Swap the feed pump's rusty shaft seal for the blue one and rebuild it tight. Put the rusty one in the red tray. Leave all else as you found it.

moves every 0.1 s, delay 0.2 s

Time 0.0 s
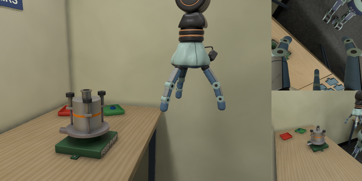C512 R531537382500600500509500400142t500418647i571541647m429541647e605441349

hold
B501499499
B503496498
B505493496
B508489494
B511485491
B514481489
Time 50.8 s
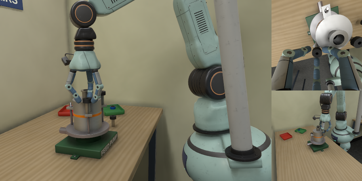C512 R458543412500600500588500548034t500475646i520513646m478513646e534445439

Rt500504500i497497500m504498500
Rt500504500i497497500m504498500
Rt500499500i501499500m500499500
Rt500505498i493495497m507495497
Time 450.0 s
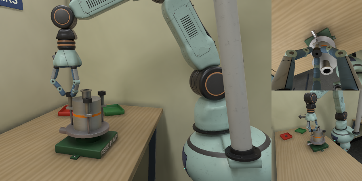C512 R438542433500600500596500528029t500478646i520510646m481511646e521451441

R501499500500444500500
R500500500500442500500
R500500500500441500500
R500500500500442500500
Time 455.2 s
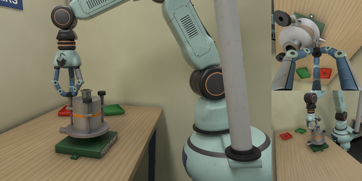C512 R438542433500600500415500553022t500481646i517509646m483509646e521451440

R499500500500558500500
R499499500500559500500
R500499500501560500500
R500500500501559500500
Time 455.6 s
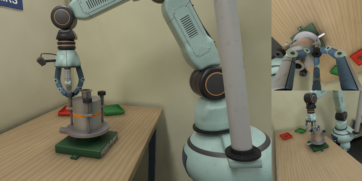C512 R438542432500600500488500599022t500481646i517509646m483509646e520451441

R500500500501558501500
R500499500500558501500t500511495i485492492m515492493
R500499500500552500500t500504499i495497498m505497498
R500500500501542500500t500499500i500501500m498499500
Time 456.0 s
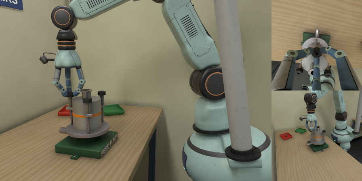C512 R438542432500600500569500572022t500481646i517509646m484511646e521451440

R500500500501527500500t500497500i502502500m497501500
R500499501500509500500t500495500i504503500m496502500
R500496501500486500500t500494500i505504500m495503500
R500493500500466500500t500496500i504503500m497502500
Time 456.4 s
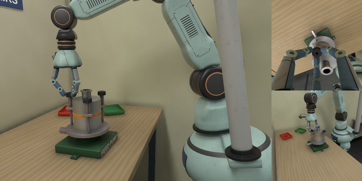C512 R438542432500600500596500528028t500478646i519510647m481511647e521451440

R500495499500453500500
R500499500499445500500
R500501500499442500500
R500501500500441500500m499501500
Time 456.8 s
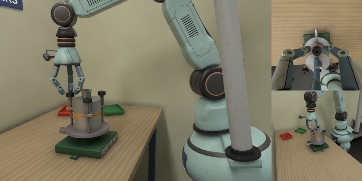C512 R438540432500600500568500574037t500473646i523513647m477512646e521451440

R500500500500441500500
R500500500500441500500
R500500500500441500500
R500500500500440500500
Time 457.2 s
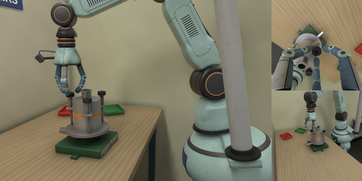C512 R438540432500600500486500599038t500473646i524514647m477513646e521451441

R500500500500440500500
R500500500500441499500
R500500500500441499500
R500500500499441500500
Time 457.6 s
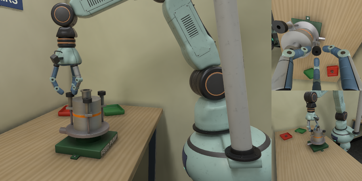C512 R438540432500600500413499550038t500473646i524514647m477513646e521451441

R500500500499441500500
R500500500500441500500
R500500500500442500500
R500500500500442500500
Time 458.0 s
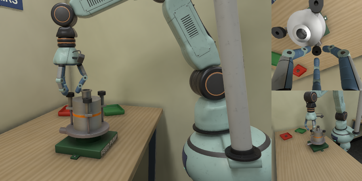C512 R438540433500600500407500463038t500473646i524514647m477513646e521451441

R500500500500442500500
R500500500500440500500
R500500500500441500500
R500500500500441500500
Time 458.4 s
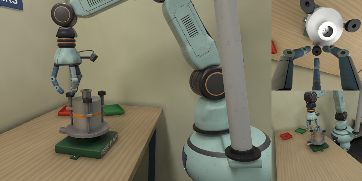C512 R438540432500600500469500405038t500473646i524514647m477513646e521451441

R500500500500442500500
R501501500500441500500
R500500500500441500500
R500500500500444500500
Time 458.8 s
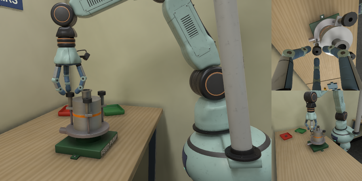C512 R438540432500600500556500417037t500473646i523514646m477513646e521451441

R500504500500451500500
R500507500500462500500t500504500i496498500m504498500
R500506500500477500500
R500503500500490500500t500504500i496498500m504498500
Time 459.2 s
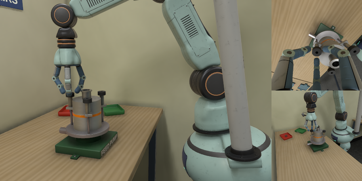C512 R438542432500600500598500479037t500474646i523514646m477513646e521451440

Rt500504500i496497500m504498500
R500500500500499500500t500504500i496497500m504498500
Rt500504500i496497500m504498500
Rt500501500i499499500m501499500
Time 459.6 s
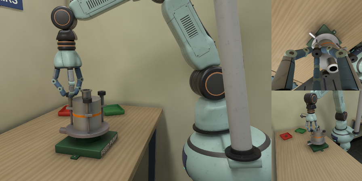C512 R438543432500600500600500495027t500479646i519511647m481511647e520451440

R500500500500503500500t500506497i491495496m508495496
R500500500500514500500t500512494i484491491m516491491
R500500500500526500500t500516492i479488487m520488488
R500500500500539500500t500513494i482490490m517490491
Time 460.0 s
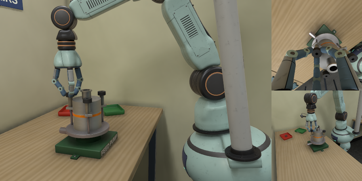C512 R438543433500600500600500490024t500480646i518510647m483510647e520451440

R500499500500549500500t500510496i486493493m513492493
R500499500500552500500t500511495i484492492m515491492
R500499500500554500500t500513494i481491490m517489490
R500499500501554500500t500515493i479490489m519488489
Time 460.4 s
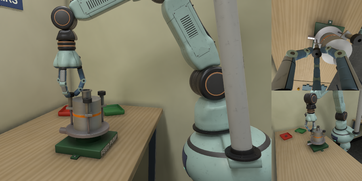C512 R438543433500600500575500434023t500481646i517509646m483510646e520451441

R500499500501553500500
R499499500500554500500
R500499500500554500500i479492488
R500499500501553501500
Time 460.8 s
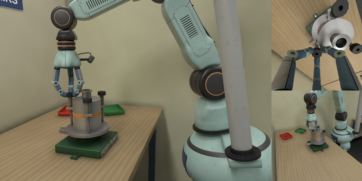C512 R438543433500600500504500400022t500481646i517509647m484510646e520451440

R499499500501554501500
R499499500500554500500
R499499500500553500500
R499499500500553500500
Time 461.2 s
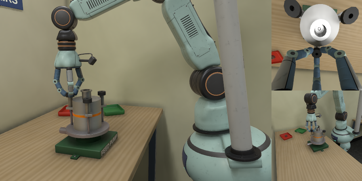C512 R438543432500600500430500429022t500481646i517509646m483510646e521451440

R500499500500553500500
R500499501500554500500
R500498501501553500500t500511495i484494492m514490492
R500498500501546500500t500504499i494498498m505496498
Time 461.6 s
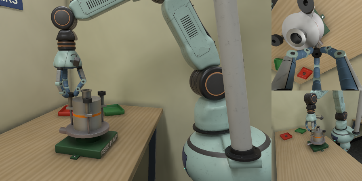C512 R438543432500600500400500501022t500481646i517509646m483510646e520451440

R500499500500538500500t500499500i500501500m499500500
R500499500500524500500t500497500i502502500m497501500
R500498500500508500500t500495499i503503499m495501499
R500496500500487500500t500494500i505504500m494502500
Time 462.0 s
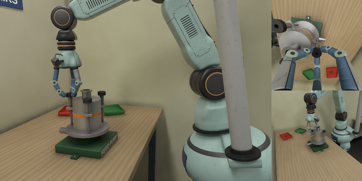C512 R438543432500600500420500560026t500479647i519509647m483512647e520451440

R500494500500469500500t500496500i504503500
R500495500500457500500i502502500
R500498500500451500500m499500500
R500500500499448500500
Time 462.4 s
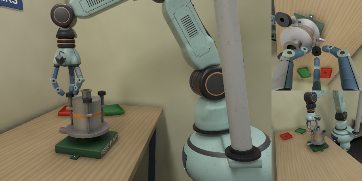C512 R438541432500600500407500536037t500474646i523513647m477513647e521451440

R500501500499446500500
R500501500500447500500
R500500500500446500500
R500500500500447500500
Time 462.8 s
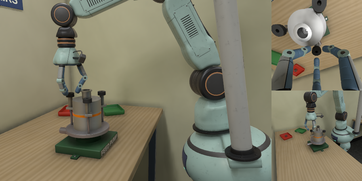C512 R438541433500600500409500459037t500473646i523513646m477513647e521451441

R500500500500446500500
R501500500500447500500
R500500500500447500500
R500500500500447500500
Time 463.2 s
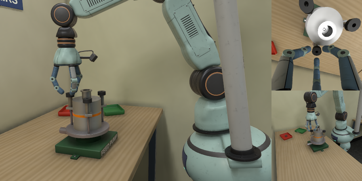C512 R438541432500600500467500406037t500473646i523513646m477513647e521451441

R500500500500447500500
R500500500500447500500
R501501500500446500500
R500500500500446500500
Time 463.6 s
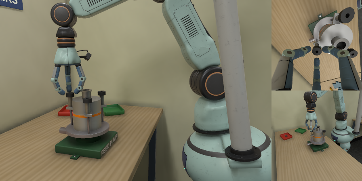C512 R438540432500600500545500411037t500473646i522513646m477513647e521451441

R500500500500448500500
R500504500500456500500
R500507500500467500500t500504500i496498500m504498500
R500506500500480500500
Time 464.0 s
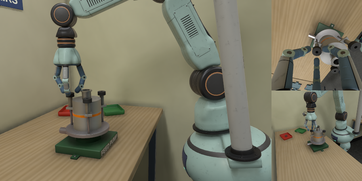C512 R438541432500600500595500468037t500473646i523513646m477513647e521451440

R500503500500490500500t500504500m504498500
Rt500504500i496498500m504498500
Rt500504500i496498500m504498500
Rt500504500i496498500m504498500
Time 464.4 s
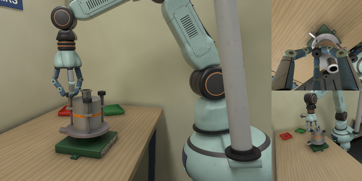C512 R438543432500600500600500495029t500478646i519511646m480511647e520451440

Rt500502499i497498499m504498498
R500500500500501500500t500509496i489493494m512493494
R500500500500507500500t500516492i480488488m521488488
R500500500500516500500t500521489i475486483m526485483
R500500501500531500500
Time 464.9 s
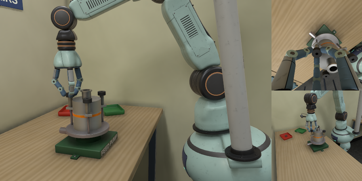C512 R438543432500600500600500494024t500480646i517510646m483510647e520451440

R500499501500545500500i474487484m523485484
R500499501500552500500
R500499501500554500500
R501499501500554500500
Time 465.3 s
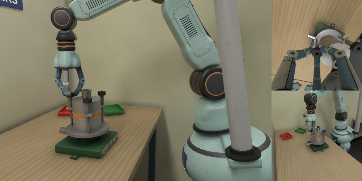C512 R438543432500600500588500452022t500481646i518508646m485510646e520451440

R501499500501555500500i472491484m520481485
R500499500501555500500t500518490i471495484m518478484
R501499500500554500500i470498484m516476484
R501499499500554500500i469501484m514473485
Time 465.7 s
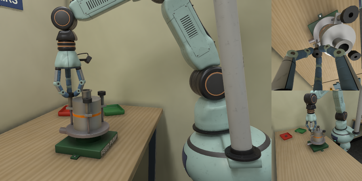C512 R438543433500600500525500403021t500482645i519503645m489515645e520451440

R500498499500551500500i468503484m513471485
R500498499500539500500
R500498499500524500500t501518490i467505484m512469484
R500498499500511500500t501518491i467507485m511467484
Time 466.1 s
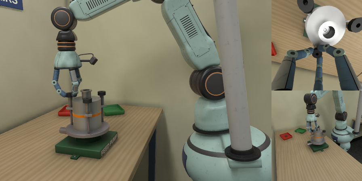C512 R438543433500600500449500414021t500482645i520500645m491516645e520451440

Rt501518490i467508484m510466483
Rt501518490i467509484
Rt501518490
Rt501514493i474505489m510474488
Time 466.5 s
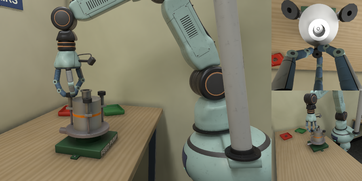C512 R438543433500600500433501426021t500482645i519500645m490516645e520451440

Rt500505498i492500497m505493497
Rt500499500i501501500m499500500
Rt500497500i502502500m497501500
R500499499t500497500i502503500m496500500
R500500499500501500500m497500500
hold
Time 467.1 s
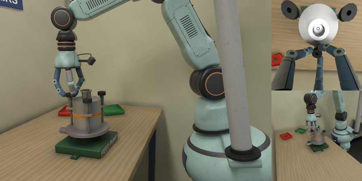C512 R438543433500600500432500426026t500479646i522500645m489518645e520451440

hold
hold
hold
R500494500
R500487500t500497500i502503500m496501500
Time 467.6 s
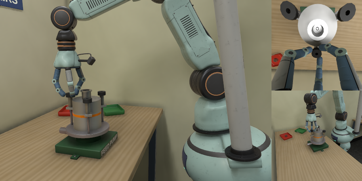C512 R438543432500600500432500427029t500478646i523502645m487518645e520451440

R500477500t500496500i501507501m493498501
R503471501i501508501m493497501
R512475503i500507501m494496501
R524484506t500499501i500505501
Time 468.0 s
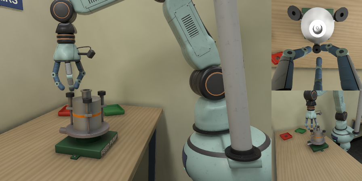C512 R438535433500600500432500427034t500475646i523507645m482517646e522450440

R539492510
R550498513500501500500
R548501513
R539504510
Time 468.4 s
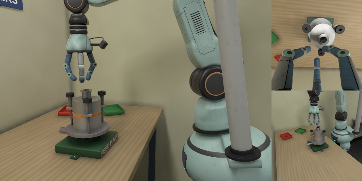C512 R451529436500600500432500427037t500473647i523513646m478514646e533445442

R523513506
R509522503
R502527501
R500526500
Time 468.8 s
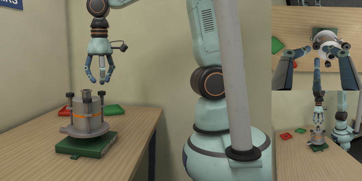C512 R465533440499600500431500427037t500473647i523513646m478514646e548441443

R500517500
R500509500t500505500i496498500m503497500
hold
Rt500505500i496498500m503497500
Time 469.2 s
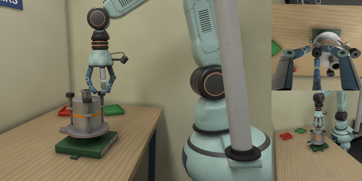C512 R466543440500600500431500427037t500473647i523513646m478514646e545442443

Rt500505500i496498500m504498500
Rt500505500i496498500m504498500
Rt500505500i496498500m499500500
Rt500505497i494497497m506496497
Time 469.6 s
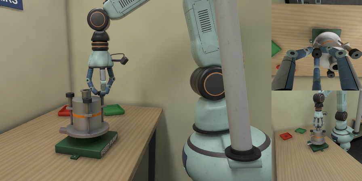C512 R466543440500600500431500427026t500480647i519510647m481511647e544442443

Rt500512493i484491491m517490491
Rt500515492i481489489m521488489
Rm519489490
Ri483490490m518489490
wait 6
R500499500500506500500
R500499500500515500500
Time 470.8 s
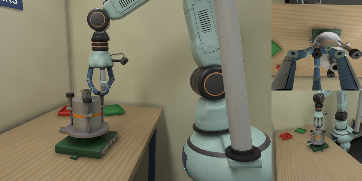C512 R466543440500600500431500427022t500482646i516510646m483511646e544442443

R500499499500529500500
R500499499500542500500t500517492i479490488m518485488
R501499499500549500500t500519490i475491485m519482486
R501499498500551500500t500521489i470493483m518479485
